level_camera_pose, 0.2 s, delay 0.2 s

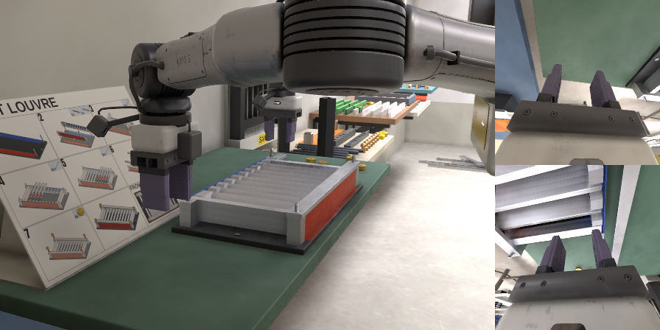R 86 237 1353, 0 100 -1, -92 0 40, 45. L -109 215 732, 0 100 0, 40 0 92, 48. Base. Camera 365, 0 23 97, 100 -2 0
R522559588500600499408500540045 L473554433500600500540500592048 B500500500

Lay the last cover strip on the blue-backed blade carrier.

R512563612500600500408500539045
